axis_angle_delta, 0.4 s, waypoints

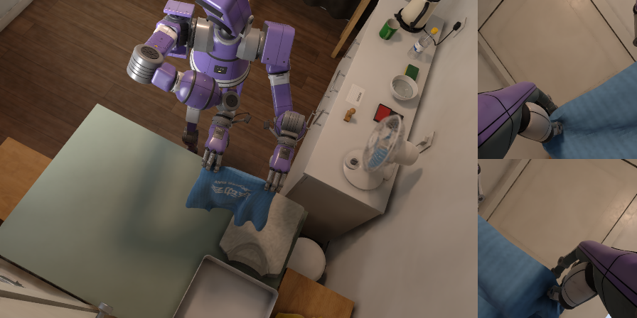R 547 15 1223, 57 -9 -82, 81 -13 57, 1, tips 19 41 123, 27 58 125, 2 57 127, -13 51 122. L 578 210 1222, 57 -9 -82, -81 13 -58, 2, tips 16 -54 120, 21 -72 125, 4 -71 125, -12 -68 121. Base. Camera 1047 -52 2426, -41 11 -91, -9 98 16

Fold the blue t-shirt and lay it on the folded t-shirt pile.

right position: 0.0 -0.1 0.0; rotation: 0.53 0.60 0.60 0.2; gripper: 0.0; thumb: 0.1 3.0 -1.6; index: -0.7 -1.9 -0.9; middle: 0.2 -1.4 -0.7; ring: 0.1 0.0 0.0
left position: 0.0 -0.1 0.0; rotation: -0.49 0.85 0.18 0.2; gripper: 0.0; thumb: 0.4 -2.2 -1.4; index: -0.1 1.8 -0.5; middle: 0.0 0.9 -0.3; ring: -0.1 0.0 0.0
base: -0.9 -6.3 6.5
